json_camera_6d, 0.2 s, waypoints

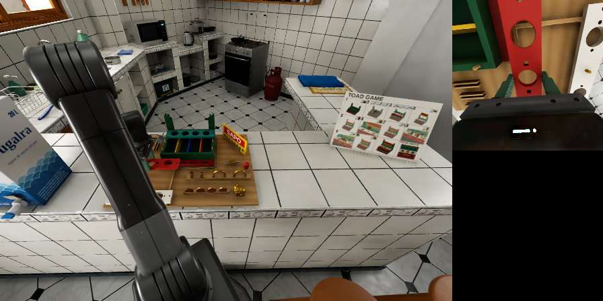R -347 58 822, 0 74 68, 2 68 -74, 57. Base. Head -32 42. Camera 675, 0 -74 -67
{"arm": {"position": [-0.347, 0.058, 0.822], "rotation": [1.000, -0.013, 0.013, 0.018, 0.675, -0.737], "gripper": 0.057}, "base": [0.000, 0.000, 0.000], "head": [-0.555, 0.734]}

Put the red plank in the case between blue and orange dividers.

{"arm": {"position": [-0.308, 0.015, 0.811], "rotation": [1.000, -0.014, 0.012, 0.018, 0.674, -0.739], "gripper": 0.047}, "base": [0.000, 0.000, 0.000], "head": [-0.555, 0.734]}
